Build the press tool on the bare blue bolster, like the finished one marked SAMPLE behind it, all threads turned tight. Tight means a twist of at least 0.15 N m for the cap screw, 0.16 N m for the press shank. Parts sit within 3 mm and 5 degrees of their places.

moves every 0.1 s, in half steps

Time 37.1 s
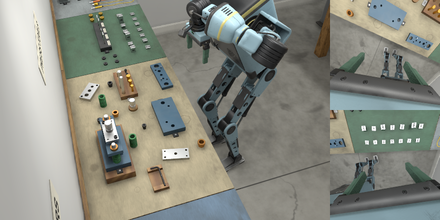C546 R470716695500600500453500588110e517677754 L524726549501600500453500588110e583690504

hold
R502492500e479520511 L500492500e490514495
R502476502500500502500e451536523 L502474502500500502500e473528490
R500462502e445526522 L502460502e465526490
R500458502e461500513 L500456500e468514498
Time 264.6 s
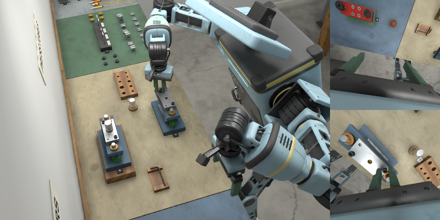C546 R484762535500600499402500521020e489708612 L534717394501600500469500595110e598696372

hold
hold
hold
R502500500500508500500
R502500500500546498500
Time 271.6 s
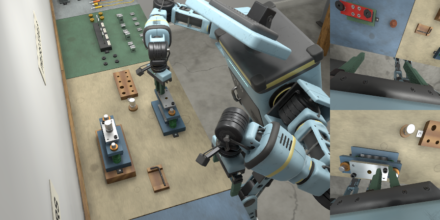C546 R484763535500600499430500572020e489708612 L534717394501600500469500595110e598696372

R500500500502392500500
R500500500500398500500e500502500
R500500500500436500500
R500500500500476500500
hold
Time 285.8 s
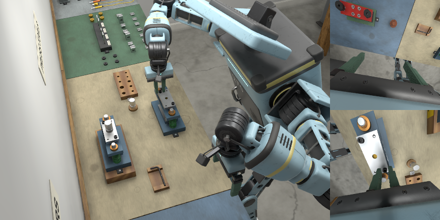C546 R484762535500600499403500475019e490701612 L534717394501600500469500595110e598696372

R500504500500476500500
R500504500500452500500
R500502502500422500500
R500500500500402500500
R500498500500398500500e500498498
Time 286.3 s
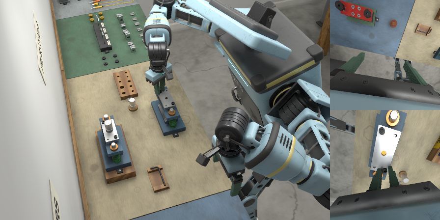C546 R484763535500600499437500422019e489703612 L534717394501600500469500595110e598696372

R500500500500396500500
R500500500500396502500
R500500500500396502500
R500500500500396500500
R500500500500396500500e500500498
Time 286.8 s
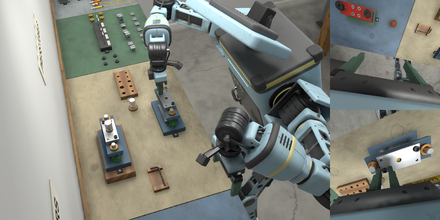C546 R484763535500600499529499404019e489704612 L534717394501600500469500595110e598696372

R500500500500396500500
R500500500500396502500
R500500500500396502500
R500500500500396500500e500498498
R500500500502396500500
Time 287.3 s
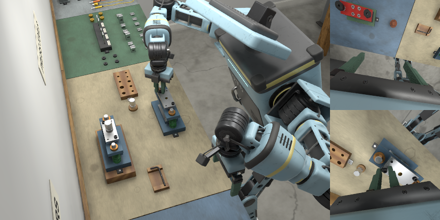C546 R484763535500600500595500470019e489705612 L534717394501600500469500595110e598696372

R500500500500396500500
R500500500500396500500
R500500500500396500500
R500500500500396500500e500500500
R500500500500396500500
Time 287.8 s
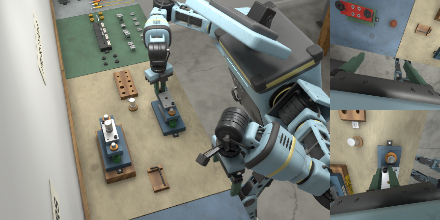C546 R484763535500600499578500563019e489706612 L534717394501600500469500595110e598696372

R500498500500396500500
R500500500500396500500
R500500500500396500500e500500500
R500500500500418500500
R500500500500460500500
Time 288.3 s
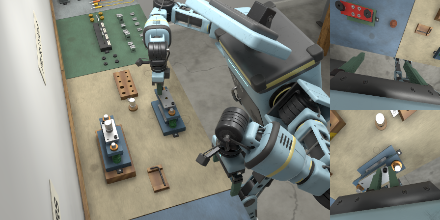C546 R484763535500600499505501600019e489707612 L534716394501600500469500595110e598696372

hold
R500500500
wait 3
R500502498
R500504498
hold
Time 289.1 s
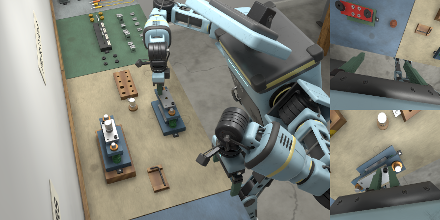C546 R484763535500600499504501600019e489707612 L534717394501600500469500595110e598696372

hold
hold
R502500502500500502500
R502500504500500502481
hold
hold
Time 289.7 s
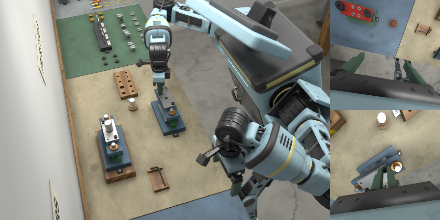C546 R484764535499600499504501600012e489707612 L534717394501600500469500595110e598696372

hold
R500500500502506500500
R500500500500544500500
R500500500500586500500
R500500502500604500500e500494498
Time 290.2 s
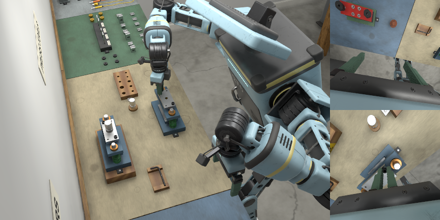C546 R484764535499600500536500593012e489707612 L534717394501600500469500595110e598696372

R500500502500606500500
R500500502500608500500
R500498502498608500500e502492502
R500498502498606500500
R502498502500608500500
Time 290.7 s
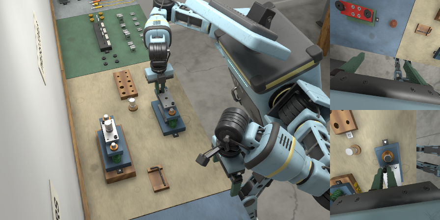C546 R484764535500600499598501521012e489706612 L534717393501600500469500595110e598696372

R502498502500608500500
R502498502500608500500e502488502
R502498502500608500500
R502498502500608500500
R502498502500608500500
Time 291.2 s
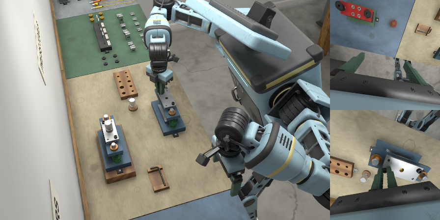C546 R484764535499600500570500428012e489705612 L534717394501600500469500595110e598696372

R502498500500608500500e500494500
R500498500500608500500
R500498500498610500500
R502498500498610500500e502490502
R502498500500608500500
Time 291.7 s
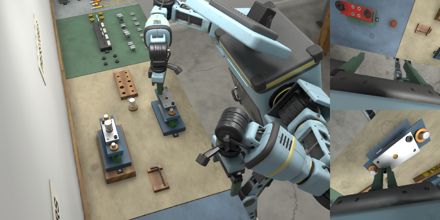C546 R484764535499600499476499403012e489704612 L534717394501600500469500595110e598696372

R500498500500608500500
R498500500498608500500
R498500500498610500500e502490502
R500500500500602500500
R500500500500564500500
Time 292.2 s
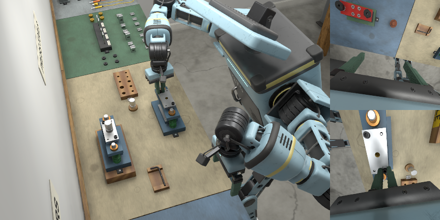C546 R484764535499600500406499466012e489702612 L534716394501600500469500595110e598696372

R500500500500524500500
hold
hold
hold
R500500500500500500510
R500500500500500500508
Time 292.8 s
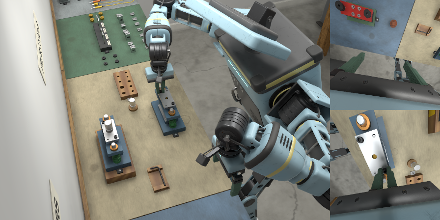C546 R484764535499600500403499476014e489702612 L534716394501600500469500595110e598696372

hold
hold
R500492500
R500476500
R502470498500488500500
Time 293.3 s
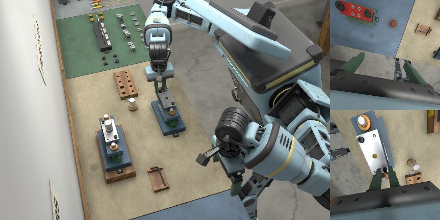C546 R484761535499600500403499476019e490701612 L534717394501600500469500595110e598696372

R504474494500468500500
R505482492500442500500
R507486488500416500500
R509492487502400500500e493498486
R511494485502394500500e493496484
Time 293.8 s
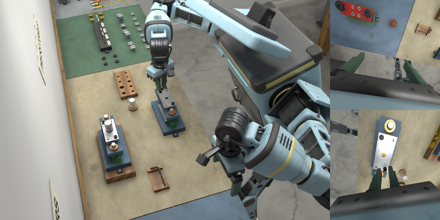C546 R486756533499600500434499425019e489700610 L534717394501600500469500595110e598696372

R511494485502392500500e493498486
R511494485500392500500
R511498485500392498500
R509498485502392500500
R509498487502392500500e493502484
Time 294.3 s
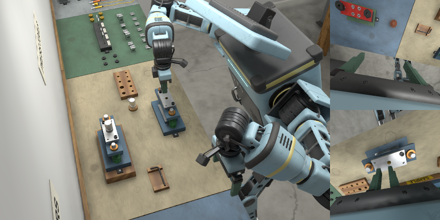C546 R488755529500600500529500404019e487701606 L534717394501600500469500595110e598696372

R511498485500392500500e495498486
R511498485500392500500
R509500485500392500500
R509500485500392500500
R509500485502394500500
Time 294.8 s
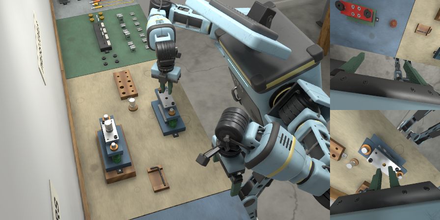C546 R491755525499600500597501474019e485703602 L534717394501600500469500595110e598696372

R509502487502394500500e493504484
R511504485500392500500e495502484
R511504485500392500500e495504484
R509502485500392500500
R509506485502392498500
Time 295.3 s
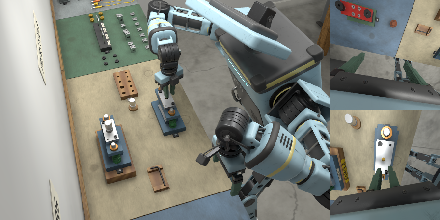C546 R494756521499600500573501568019e483705597 L534717394501600500469500595110e598696372

R509506485502394500500
R509510485502394500500
R509512487500398500500e495510486
R509516487500416500500e495508488
R507522489500444500500e497510486
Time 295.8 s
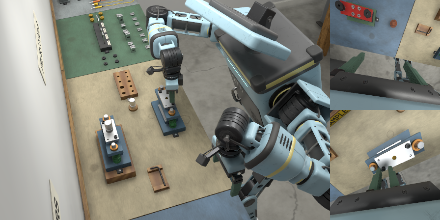C546 R497759517499600500489500599019e482708593 L534717394501600500469500595110e598696372

R504526494500472500500
R502522498500490500500
R502516500
R500506500
hold
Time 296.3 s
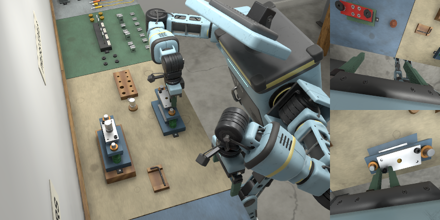C546 R497763516499600500476500597019e481711592 L534717394501600500469500595110e598696372

hold
hold
R498500498500500498481
hold
hold
hold
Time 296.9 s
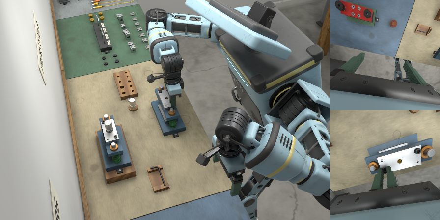C546 R497763516500600500477500597011e481711592 L534716394501600500469500595110e598696372

R500500500500508500500
R500500500500544500500
R500500500500584500500
R500500500500604500500
R500500500500608500500e500492500
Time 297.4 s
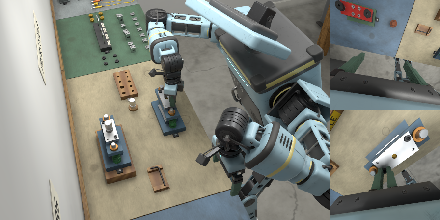C546 R497763516500600500528500596011e481711592 L534716394501600500469500595110e598696372

R500500500500610500500
R500500498500610500500
R500500498500608500500
R498500500500608500500e502490500
R498500500500610502500
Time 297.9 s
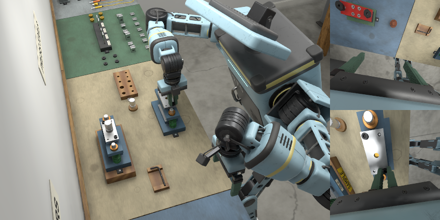C546 R497763516501600500596499528012e481709592 L534716394501600500469500595110e598696372

R498500500500608502500
R498500498498608500500
R498500498498608500500
R498500500500610500500e500492502
R500500500502610500500
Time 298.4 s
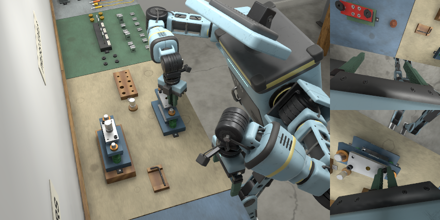C546 R497763516501600499575499434013e481708592 L534717394501600500469500595110e598696372

R500500502502610500500
R500500502500608502500e502488498
R500500500500608500500
R500500500500610500500
R500500500500610500500
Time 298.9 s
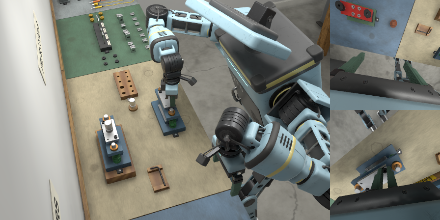C546 R497763516500600499484499401013e482706592 L534716394501600500469500595110e598696372

R500500500500610500500e500492502
R500500500500608500500
R500500500500600500500
R500498500500564500500
hold
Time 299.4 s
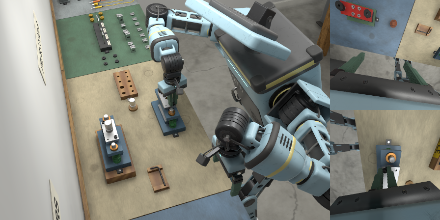C546 R497763516500600500414500449012e482705592 L534716394501600500469500595110e598696372

R498498500500506500500
hold
hold
R500500500500500500510
R500500500500500500508
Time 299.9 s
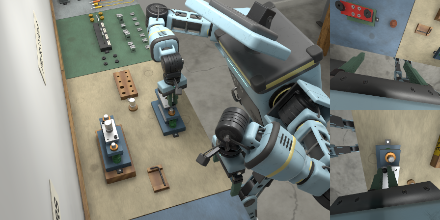C546 R497763516500600500413500451021e482705592 L534716394501600500469500595110e598696372

R500500500
hold
R500492500
R500476500
R500466500
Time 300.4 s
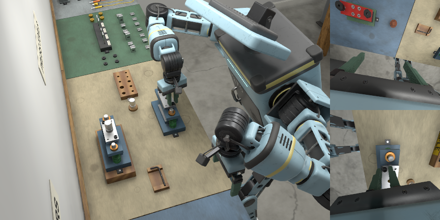C546 R497761516500600500413500451020e482704592 L534717394501600500469500595110e598696372

R500464500e504474502
R500472500
hold
hold
hold
hold
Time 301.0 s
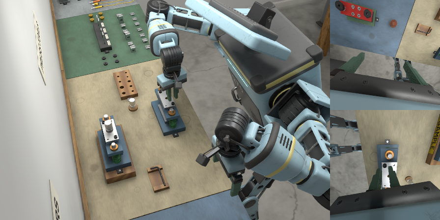C546 R497755516500600500413500451020e482700592 L534717394501600500469500595110e598696372

B499500500
B493505500
B483513499
B473521498
B467526498
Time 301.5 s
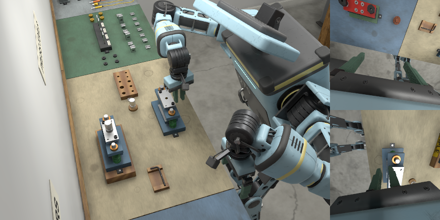C546 R507756513501600500413500451020e490700590 L543717390501600500470501595110e605696370

B466526498
B471522499
B481514499
R494502502 B493506499
hold
